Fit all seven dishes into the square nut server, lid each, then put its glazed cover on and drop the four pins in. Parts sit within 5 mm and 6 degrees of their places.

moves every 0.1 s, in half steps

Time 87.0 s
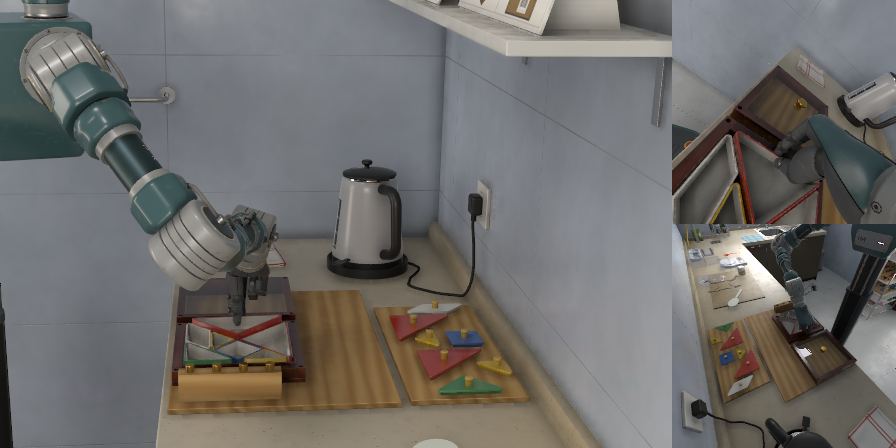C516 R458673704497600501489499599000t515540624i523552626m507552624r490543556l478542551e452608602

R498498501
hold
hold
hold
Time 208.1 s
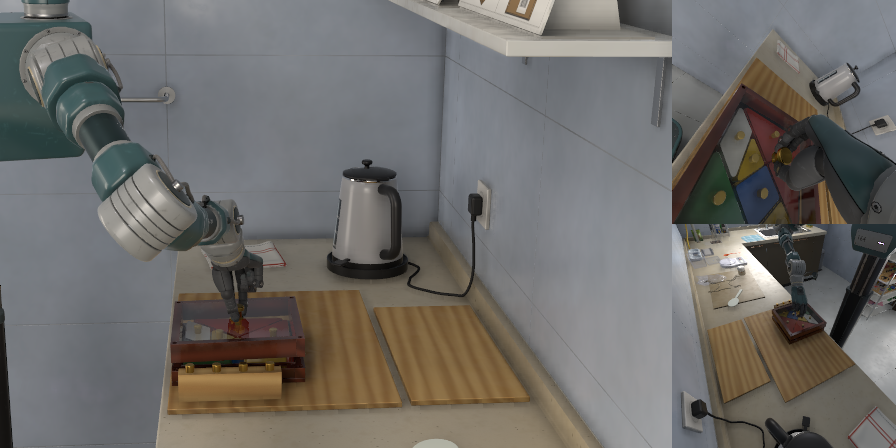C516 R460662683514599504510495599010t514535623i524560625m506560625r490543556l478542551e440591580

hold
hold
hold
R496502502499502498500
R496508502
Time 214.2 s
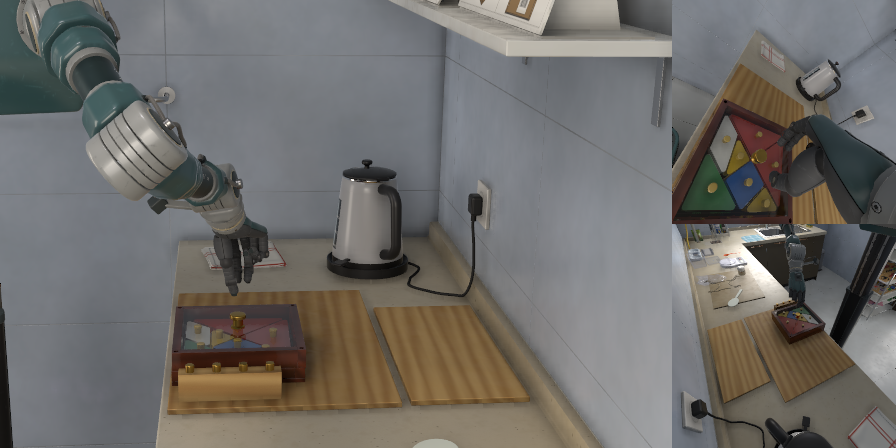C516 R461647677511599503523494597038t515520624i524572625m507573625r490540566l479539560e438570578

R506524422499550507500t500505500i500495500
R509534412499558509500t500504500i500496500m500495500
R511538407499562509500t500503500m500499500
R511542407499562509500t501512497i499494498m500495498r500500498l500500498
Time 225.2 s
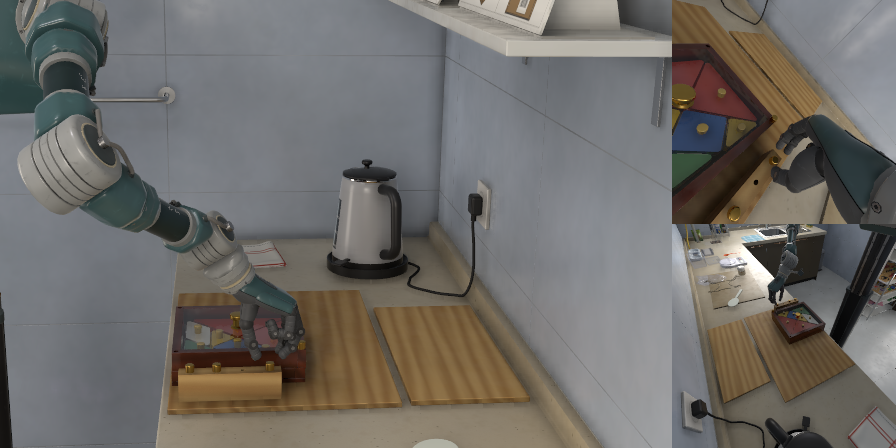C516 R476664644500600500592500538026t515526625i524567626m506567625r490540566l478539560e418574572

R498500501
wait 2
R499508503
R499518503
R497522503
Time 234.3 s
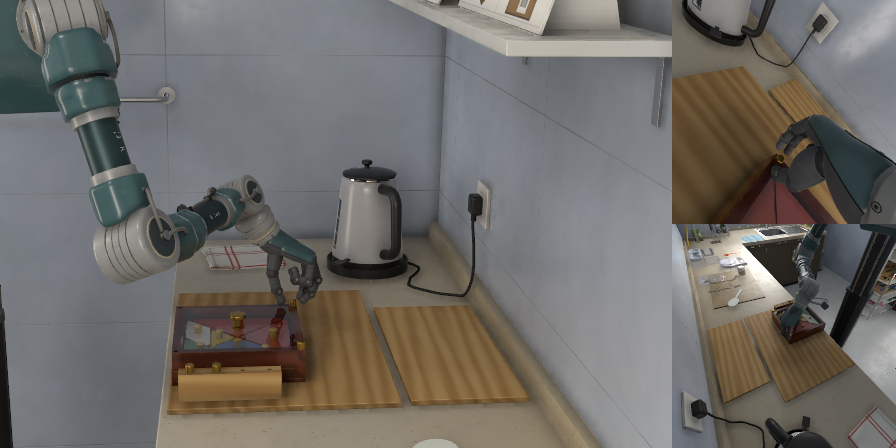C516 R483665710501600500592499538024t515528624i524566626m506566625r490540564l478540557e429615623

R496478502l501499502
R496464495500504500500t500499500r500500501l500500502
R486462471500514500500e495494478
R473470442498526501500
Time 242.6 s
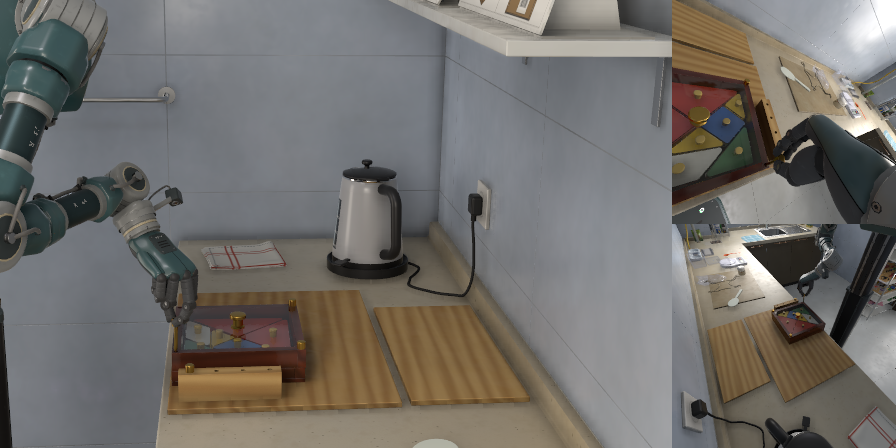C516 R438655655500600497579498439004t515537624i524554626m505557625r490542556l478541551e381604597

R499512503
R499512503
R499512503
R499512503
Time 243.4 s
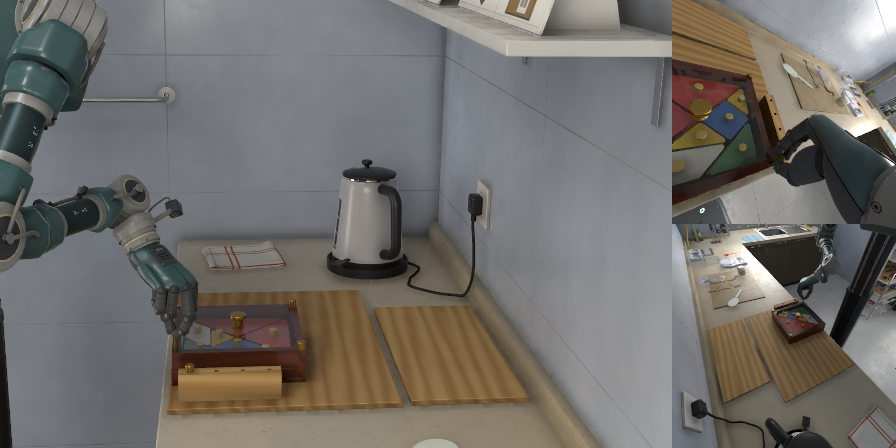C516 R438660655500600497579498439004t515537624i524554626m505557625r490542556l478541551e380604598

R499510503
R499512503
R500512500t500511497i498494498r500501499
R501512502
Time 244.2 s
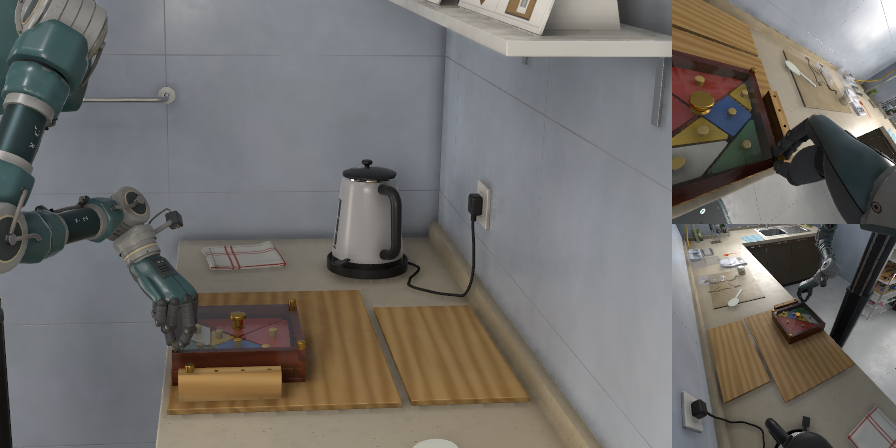C516 R438665655500600497579498439004t514536625i524554626m505557625r490543556l478541551e381605598

hold
hold
hold
Rt500508497i499496498m500496498
Rt500502500i500499500m500499500
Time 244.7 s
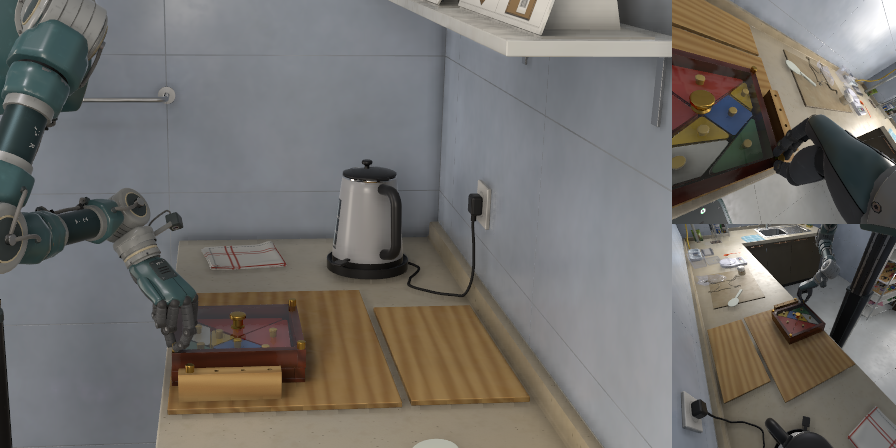C516 R438665655500600498579498439004t514536624i524554626m505558625r490543556l478541551e381605598

Rt500499500i500501500m500501500
Rt500499500i500501500m500501500
Rt500498500i500502500m500502500
Rt500498500i500503500m500502500
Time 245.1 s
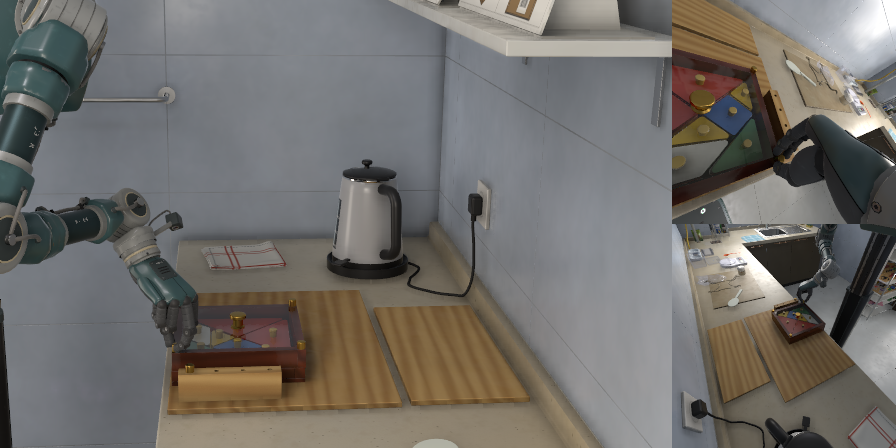C516 R438665655500600498579498439009t514534625i524556626m505560625r490543556l478541551e381605598

Rt501495500i499508500m500506500r500499502l500499502
Rt501493500i499510500m500507500r500498504
Rt501495500m501505500r500499503l500498505
Rm501501500r500499506l500499503
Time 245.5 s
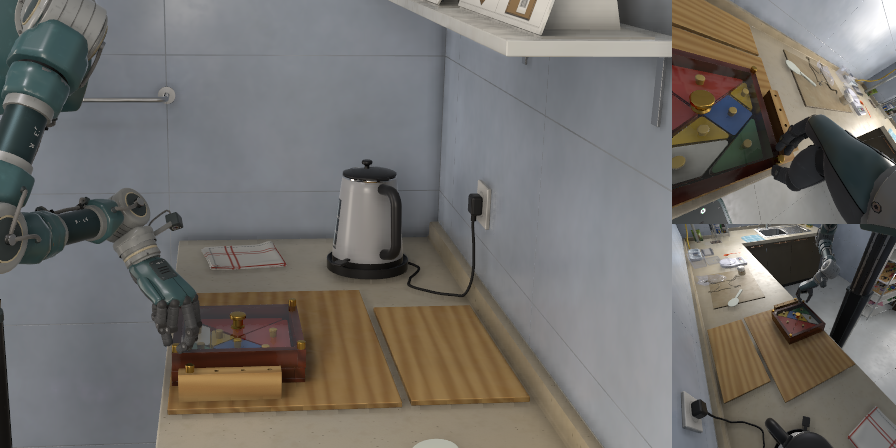C516 R438665655500600498579498439023t515528625i523565626m506566625r490541559l478540554e381605598

hold
Rl501500502
R500496500t500499500m500501500r500500502
R500478500r500500502
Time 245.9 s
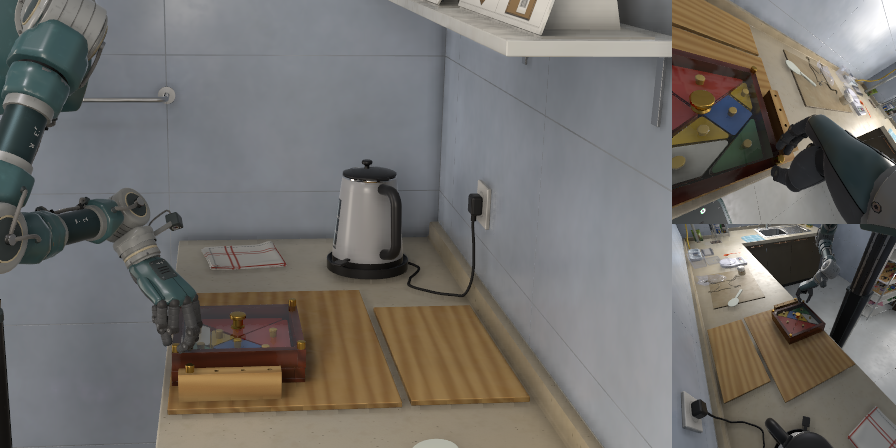C516 R438665655500600498579498439024t515527625i523567626m506566625r490541564l479539557e381605598

R505462491l500500502
R519466464503500501500
R533486439e522452439
R532508437503500501500e524454442
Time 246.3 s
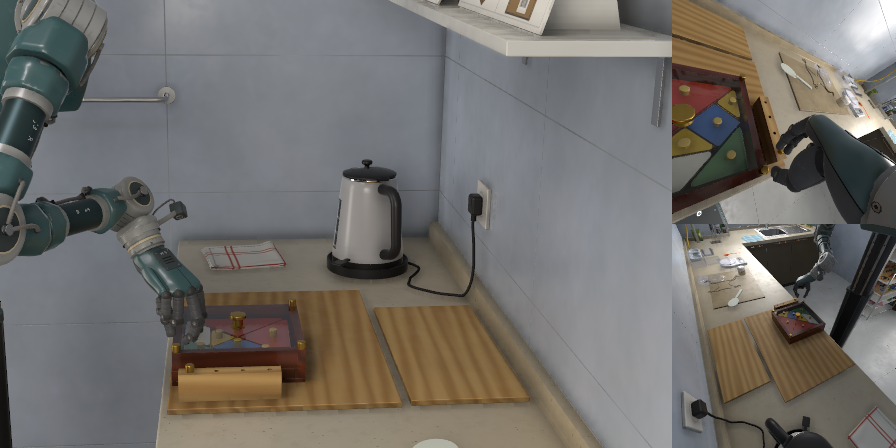C516 R441659648500600499579499439025t515527625i523567626m506567625r490541565l478539559e383599591

R524522453503500501500e517466463
R511526476r500499501e507484482
R505520491
hold
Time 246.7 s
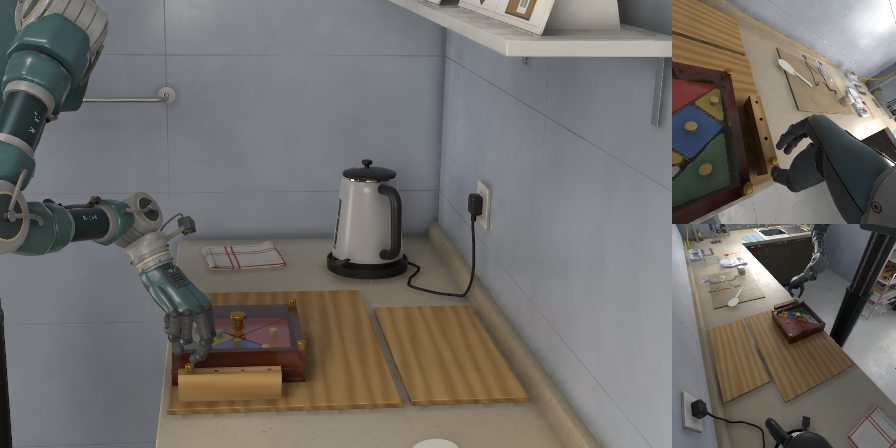C516 R445664641499600500579501439025t515527625i523567626m506567625r490540566l478539559e385595587

R502502499
hold
hold
R499500503
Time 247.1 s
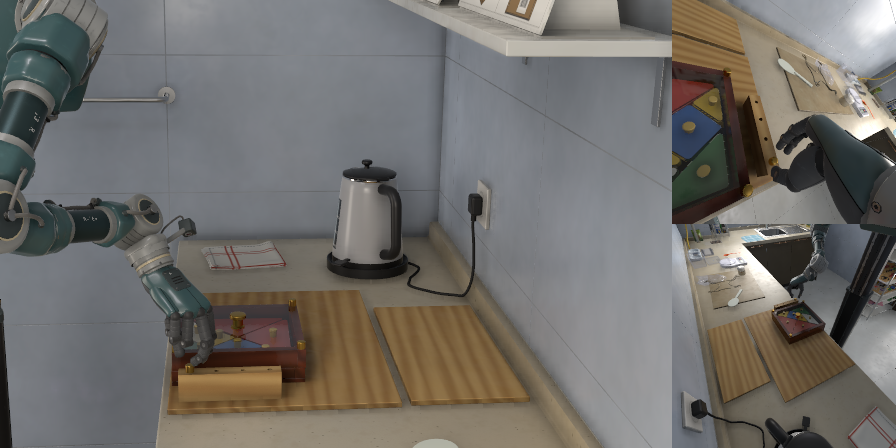C516 R445664641499600500579501439025t515527625i523567626m506567625r490540566l478539559e385595586

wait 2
R499502503
R499510503
R499516503499500498500
R499518503
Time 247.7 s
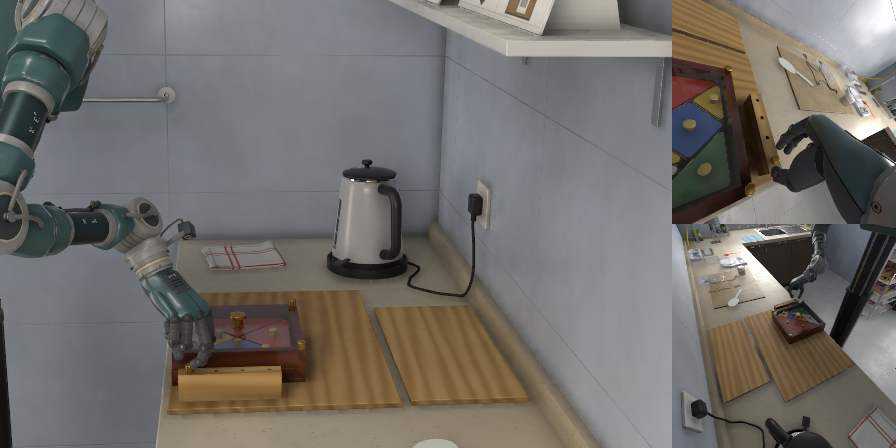C516 R445666641500600500579500439025t515527625i523567626m506567625r490540566l478539559e385596587

R500516504
R499510503
R499504503
hold
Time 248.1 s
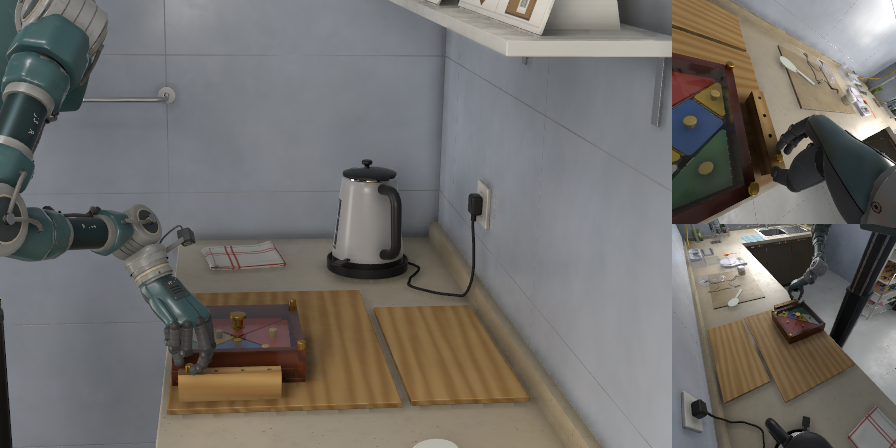C516 R445668641500600500579500439025t515527625i523567626m506567625r490540566l478539559e384597588

Rt500504500i500495500m500497500
Rt500506500i500493500m500495500
Rt500506500i500492499m500495500
Rt500506500i500492499m500495500
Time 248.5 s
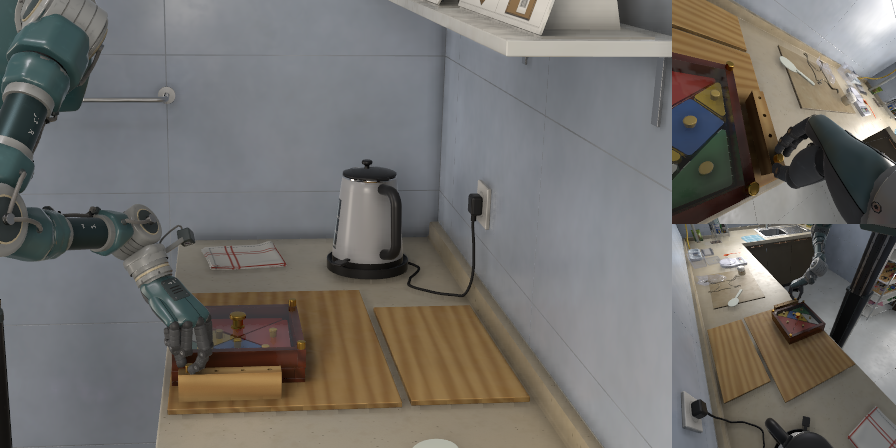C516 R445668641500600500579500439013t515533625i523559626m506562625r490540566l478539559e384597588

Rt500505500i500493500m500495500
Rt500506500i500498500m500495500
Rt500500499i500500499m500495500
Rt500500499m500497500
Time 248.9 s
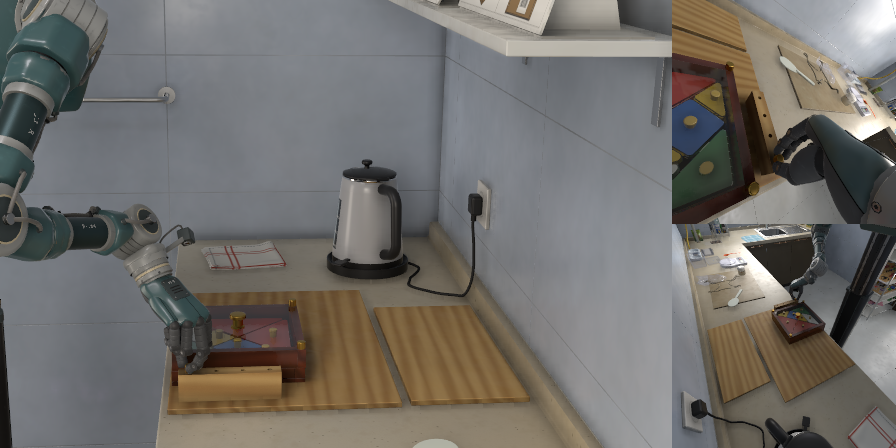C516 R445668641500600500579500439008t515534625i524557626m506557626r490540566l478539559e384597588

Rt501508498i499494499m500498499r500500499
Rt501513497i499492499m500497498r500500497l501500498
R499498503
R501486502m499496498r500500497l501500497
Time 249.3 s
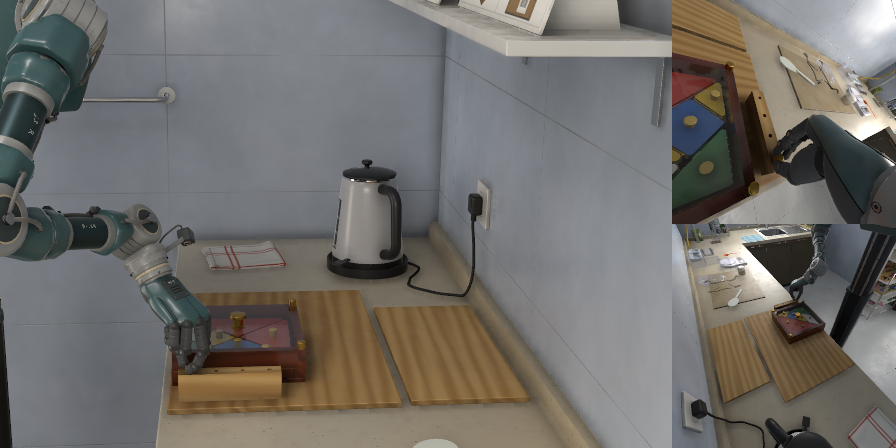C516 R445668641500600500579500439005t515536625i525555626m507558626r490540564l479539557e384597588

R501470502t501510497r500500497
R501454502m500495497r500500497l500500498e506484484
R499446503r500500497l500500498e507482482
R500446500e507484482
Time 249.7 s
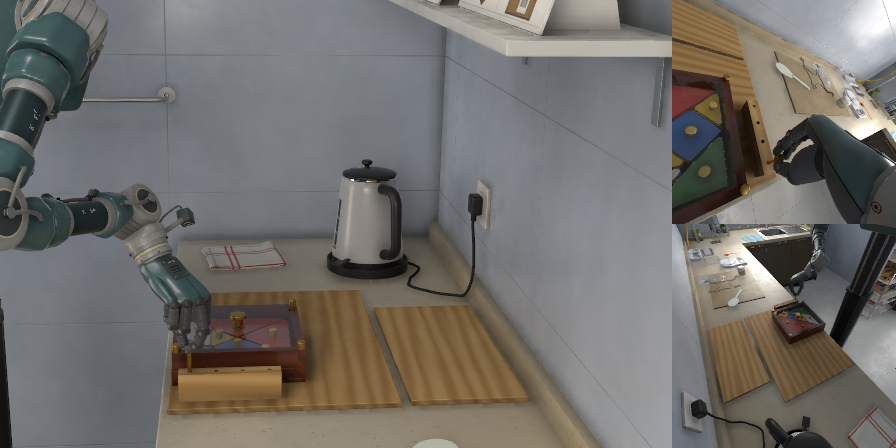C516 R445658641500600500579500439005t514536625i525555626m507558625r491540560l479540554e385594586

R500454500r500501497l500501498e505488487
R499472503500500500500
hold
Rt502510497i498494497r499501499l500501498
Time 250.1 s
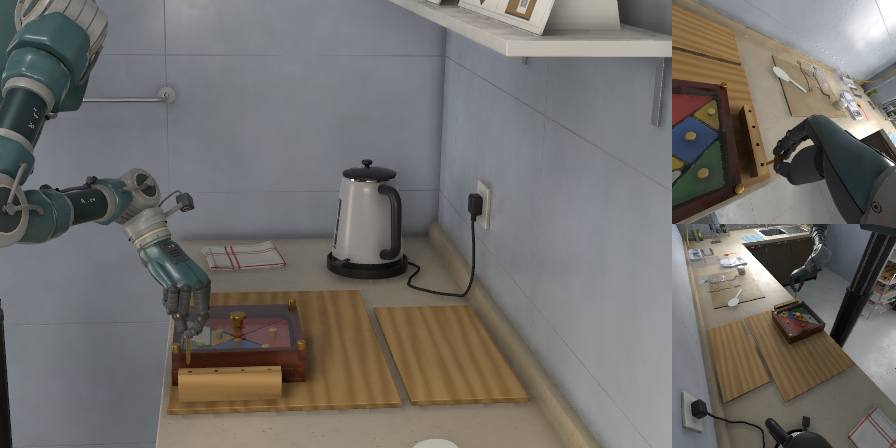C516 R445653641500600500579500439005t515536625i525555626m507558625r491541558l479541553e385593584

hold
R500498504
R498488516i498494498r500501499
R495476535
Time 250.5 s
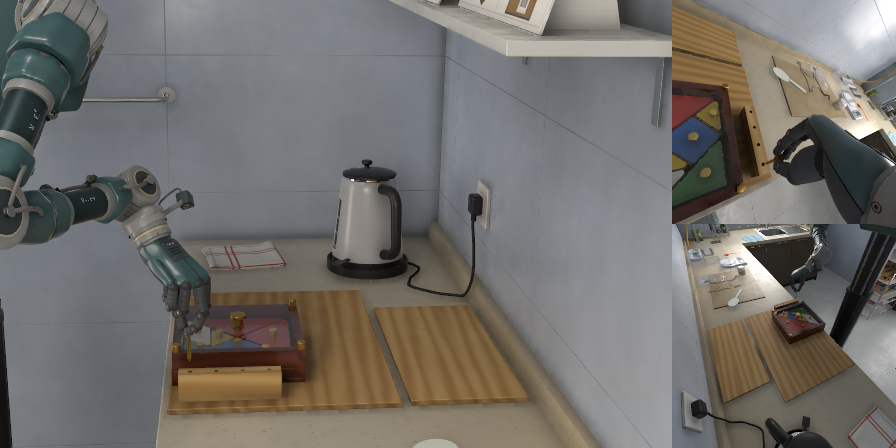C516 R445652643500600500579500439005t515536625i524555626m507557625r490542557l478541551e385594585

R491468560
R484466580502500499500i498493498r500501499
R479478604t502511497e477576601
R477490622502500499500e442578641
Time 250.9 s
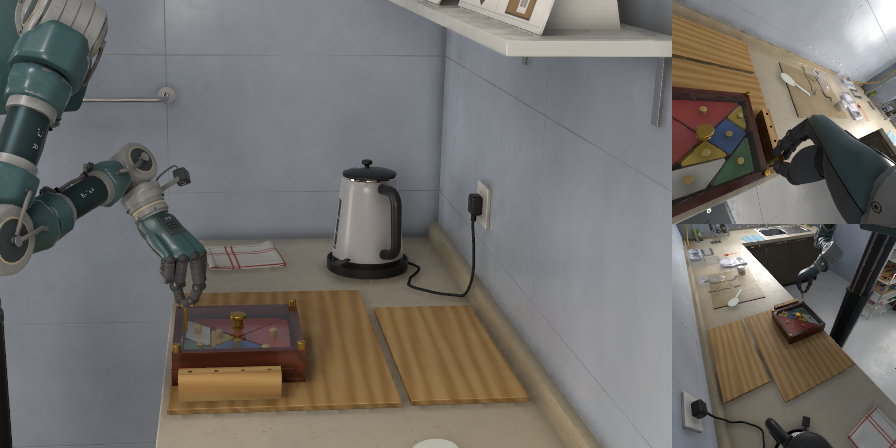C516 R441647660501600501579500439005t515536625i524555626m507557625r490543556l478541551e383606599

R476500634502500499500i498492497e424564664
R474504635t502512496m499494498e447544648
R473510633501500497500e482534623
R477512627t502513496e502526608
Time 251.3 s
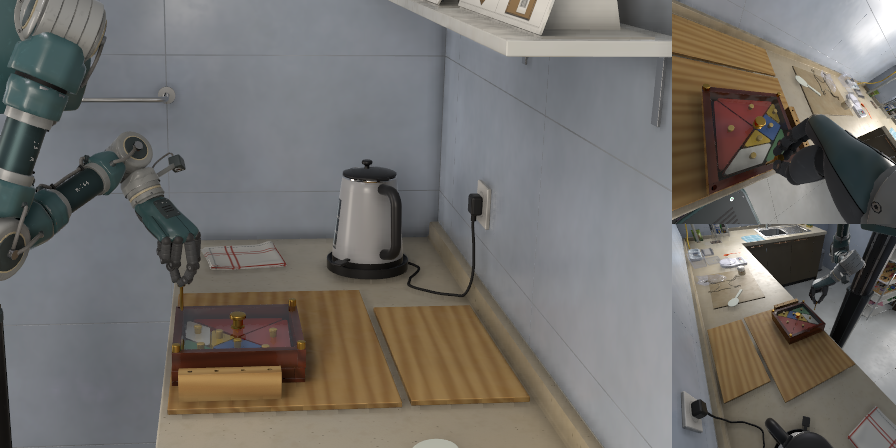C516 R436648687502600501579500439004t515537625i524555626m506557625r490543556l478541551e373617629

R480512613504500498500m500494497e504516592
R483512594e513512568
R488512564e520510542
R492512538e524510520
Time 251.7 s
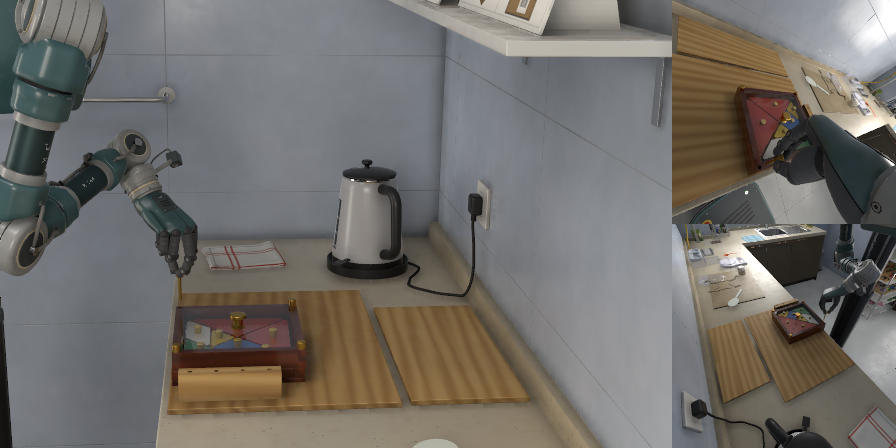C516 R433650704502600503579500439004t515536625i524555626m506557625r490543556l478541551e375620645

R496512517e517506504
R499512507
hold
R498504501
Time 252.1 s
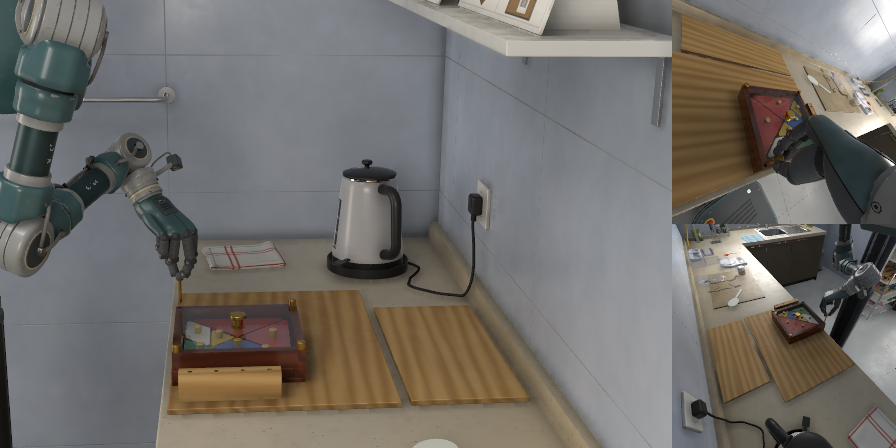C516 R432652705502600503579500439004t515536625i524555626m506557625r490543556l478541551e377620645

hold
R498500501
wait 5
R498500501
hold
hold
hold
R498502501
R500506500497500499500
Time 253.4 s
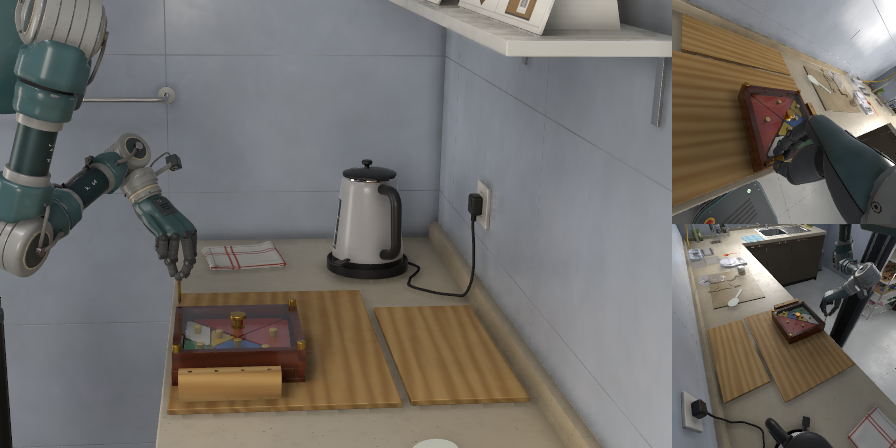C516 R432652705502600503579500439004t515536625i524555626m506557625r490543556l478541551e377620645

R500510500
R500512500497500499500
R498512501
R498512501
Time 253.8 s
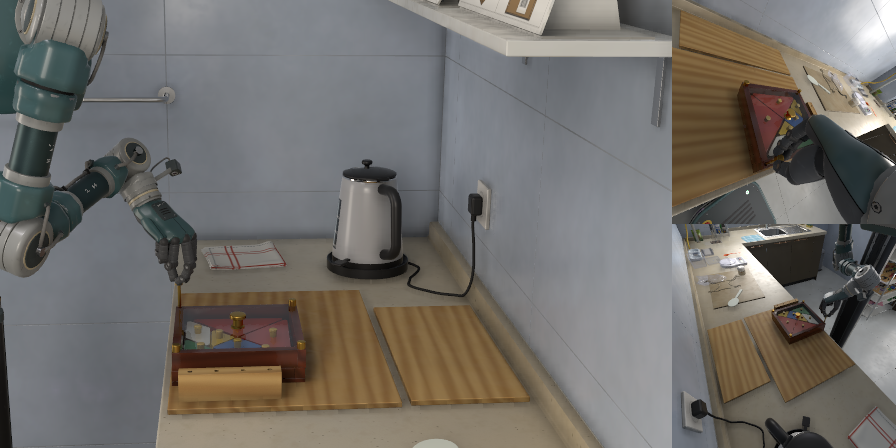C516 R432655705502600501579499439004t515536625i524555626m506557625r490543556l478541551e377620645

R499512503
R500512500
R500512500t501513496i498492497
R500512500
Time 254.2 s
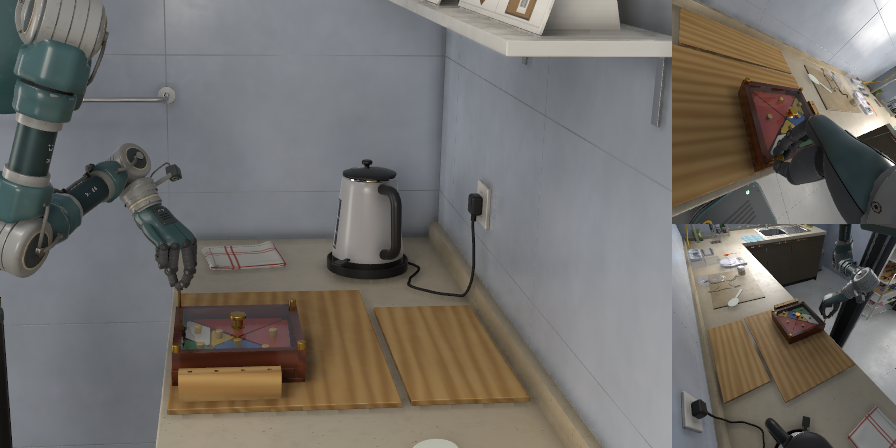C516 R432657705502600501579499439004t515536625i524555626m506557625r490543556l478541551e377620644

R499512503
R499512503
R498512501
R500512500
